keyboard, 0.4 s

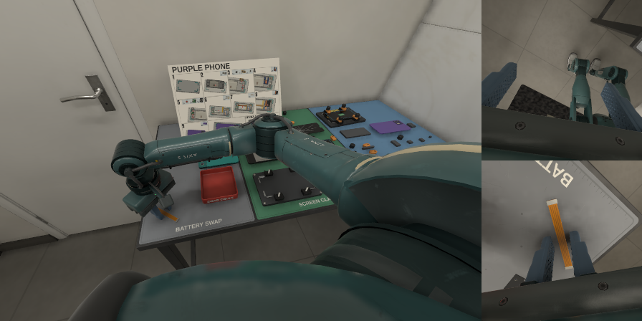R -221 465 264, 0 100 0, -45 0 -89, 22. L -449 208 24, 0 100 0, 85 0 53, 110. Base. Head -32 45. Camera 481, 0 71 71, 100 0 0

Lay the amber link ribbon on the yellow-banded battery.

R> f1 w1
